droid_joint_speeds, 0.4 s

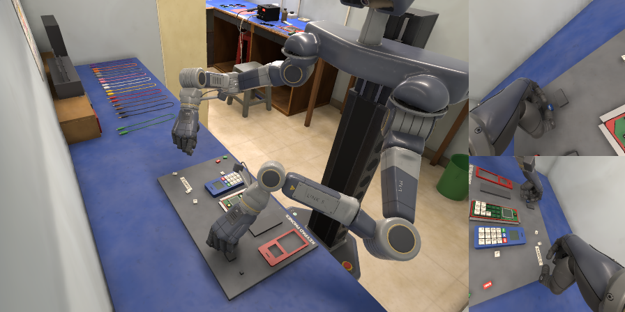R joints 58 67 -67 96 80 -78 -20, 506 -204 103, 0 1 -100, 64 77 1, 5, tips 18 33 106, 18 61 108, 6 43 74, -10 40 66, -22 39 60. L joints 33 58 -77 93 28 -80 52, 560 111 19, 0 0 -100, -100 -1 0, 8, tips 18 -30 107, 18 -63 108, 7 -43 74, -10 -40 66, -22 -39 60. Torso joints 472. Base. Camera 805 496 673, -44 -66 -61, -85 53 4

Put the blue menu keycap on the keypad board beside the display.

[0.00, 0.00, 0.00, 0.00, 0.00, 0.00, 0.00, 0.95, 0.000, 0.000, 0.000, 0.000, 0.000, 0.000, 0.000, 0.000, 0.000, 0.000, 0.000, 0.000, 0.000, 0.000, 0.000, 0.01, -0.03, -0.01, -0.02, 0.01, 0.04, -0.03, 0.92, 0.000, 0.000, 0.000, 0.000, 0.000, 0.000, 0.000, 0.000, 0.000, 0.000, 0.000, 0.000, 0.000, 0.000, 0.000, 0.000, 0.000, 0.000, 0.000]
